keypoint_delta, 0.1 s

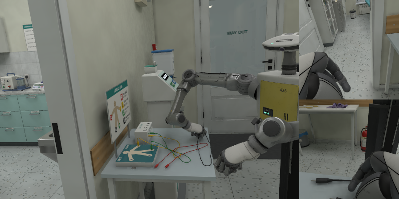R 284 629 1494, 18 82 54, 95 0 -30, 10, tips 17 32 122, 18 70 124, 7 47 80, -11 44 71. L 246 467 768, -7 90 42, 99 0 15, 10, tips 17 -32 123, 18 -70 124, 7 -47 80, -11 -43 71. Base. Camera 652, -2 23 97, 100 8 0

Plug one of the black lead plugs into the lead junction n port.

R497513507502500500509500495t500500500i500500500m500500500r500500500 L500500500495501499504501500t500500500i500501500m500500500r500499499 B500500500
